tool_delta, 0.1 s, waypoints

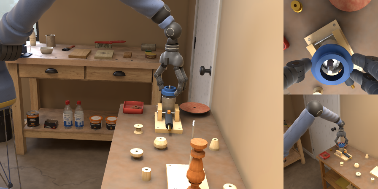R 145 479 1507, 0 100 0, 82 0 -57, 67, tips 0 -44 176, 15 45 178, -15 45 178. Base. Camera 1504, 1 32 95, 100 -4 0

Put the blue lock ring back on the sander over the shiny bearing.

R501499505499500500485t500517497i500486498m500486498 B500500500
